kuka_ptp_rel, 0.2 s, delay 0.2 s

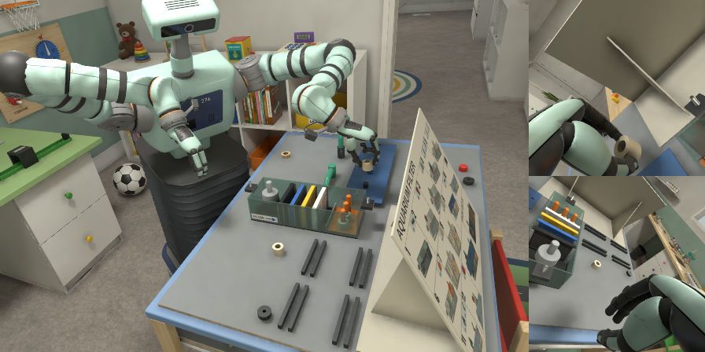R joints 153 74 -112 140 101 -79 121, 460 -132 920, 0 0 -100, 100 0 0, 17, tips 12 24 105, 20 54 105, 5 55 106. L joints 113 60 -85 98 91 -115 139, 669 219 888, 17 15 -97, -76 -61 -23, 11, tips 13 -21 104, 13 -54 105, 6 -37 55. Torso joints 96. Base. Camera 1226 -375 1364, -75 41 -52, 54 83 -11

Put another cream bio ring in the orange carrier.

R: GRIP(17.4)
L: PTP_REL {A1 -0.82, A2 -3.38, A3 -0.13, A4 -2.22, A5 -1.38, A6 0.96, A7 -0.19}
L: GRIP(0.0)
L: SET_index({index_x -0.2, index_y 1.1, index_z -0.4})
